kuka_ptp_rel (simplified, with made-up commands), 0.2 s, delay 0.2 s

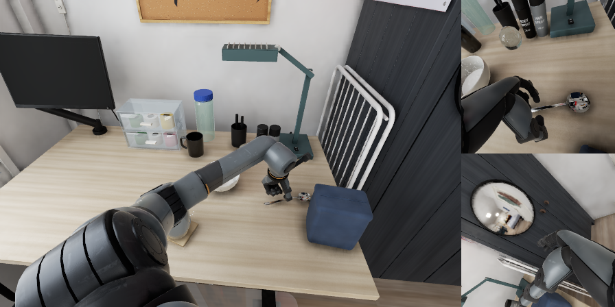R joints 20 48 -10 120 -131 41 -71, 578 -63 371, 37 93 -7, 89 -38 -24, 96, tips 17 -13 122, 29 106 124, 6 107 125, -18 107 121. L joints 21 46 -8 78 -146 82 -94, 601 374 37, 13 -42 -90, -22 -90 38, 15, tips 17 -24 107, 26 -68 109, 6 -44 75, -13 -40 67. Torso joints 620. Camera 106 67 651, 51 61 -60, 77 -64 0

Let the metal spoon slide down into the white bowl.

R: PTP_REL {A1 -0.06, A2 0.01, A3 0.09, A4 0.21, A5 -0.09, A6 0.10, A7 0.11}
L: PTP_REL {A1 3.27, A2 -2.09, A3 -2.16, A4 -5.49, A5 -1.02, A6 -2.46, A7 -0.39}
L: GRIP(11.3)
L: SET_thumb({thumb_x 0.0, thumb_y 2.0, thumb_z 1.0})
L: SET_index({index_x 0.0, index_y -1.0, index_z 1.0})
L: SET_middle({middle_x 0.0, middle_y 0.0, middle_z -0.2})
